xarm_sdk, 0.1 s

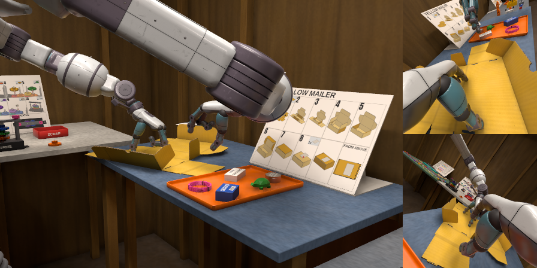R 634 -230 114, 1 47 -88, 0 88 47, 53, tips 23 8 153, 21 108 154, 8 55 93. L 676 25 19, -13 -5 -99, -39 92 0, 80, tips 24 11 151, 22 -123 155, 9 -54 93. Base. Camera -427 -907 362, 83 53 -19, 54 -84 0
right.set_servo_cartesian([633.7, -230.0, 113.8, 152.1, 0.6, 179.7])
right.set_gripper_position(376)
right.move_thumb(22.7, 8.3, 152.9)
right.move_index(21.5, 108.1, 154.1)
right.move_middle(8.4, 54.5, 93.0)
left.set_servo_cartesian([676.4, 25.0, 18.9, -179.9, -7.9, -157.2])
left.set_gripper_position(569)
left.move_thumb(23.6, 11.1, 151.0)
left.move_index(22.1, -123.4, 154.6)
left.move_middle(8.6, -54.5, 93.1)
base.move(0.0, 0.0, 0.0)

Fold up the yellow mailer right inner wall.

right.set_servo_cartesian([636.3, -244.9, 97.7, 152.0, 0.4, 179.8])
right.set_gripper_position(479)
right.move_thumb(24.1, -1.9, 153.4)
right.move_index(21.4, 118.1, 155.1)
right.move_middle(8.4, 54.5, 93.1)
left.set_servo_cartesian([672.3, 28.7, 0.9, -180.8, -8.5, -156.8])
left.set_gripper_position(461)
left.move_thumb(25.4, 8.9, 151.9)
left.move_index(22.1, -112.4, 156.8)
left.move_middle(8.6, -54.2, 93.2)
